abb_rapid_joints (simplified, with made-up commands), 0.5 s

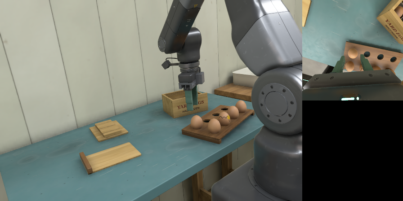R joints 8 35 102 -1 44 -35, 462 -124 109, -1 -1 -100, 47 -88 0, 48. Torso joints 515. Base. Camera -143 460 405, 79 -53 -30, -59 -80 -11
MoveAbsJ [7.8,34.6,101.8,-1.0,44.1,-35.0], v10, fine, tool0;
g_MoveTo 47.9;
Set_torso [515.3];
Set_base [0.0,0.0,0.0];

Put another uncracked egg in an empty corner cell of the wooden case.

MoveAbsJ [7.8,38.7,102.2,-1.2,40.2,-34.8], v80, fine, tool0;
Set_base [0.1,-0.1,0.0];
